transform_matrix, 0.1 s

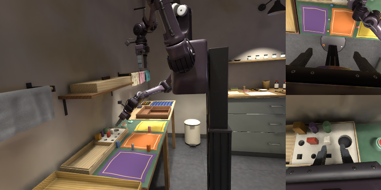R 575 -108 110, 65 3 -76, 5 -100 0, 35. L 307 21 527, 0 0 -100, 0 -100 0, 110. Base. Camera 38 978 519, 28 -95 -17, -96 -27 -7
right matrix: 0.762 0.054 0.645 0.575 0.042 -0.999 0.033 -0.108 0.646 0.002 -0.763 0.110; gripper: 0.035
left matrix: 1.000 0.000 -0.003 0.307 0.000 -1.000 0.001 0.021 -0.003 -0.001 -1.000 0.527; gripper: 0.110
base: 0.000 0.000 0.000

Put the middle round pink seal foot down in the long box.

right matrix: 0.760 0.097 0.642 0.534 0.075 -0.995 0.062 -0.133 0.645 0.001 -0.764 0.107
left matrix: 1.000 0.000 -0.001 0.307 0.000 -1.000 0.001 0.020 -0.001 -0.001 -1.000 0.527
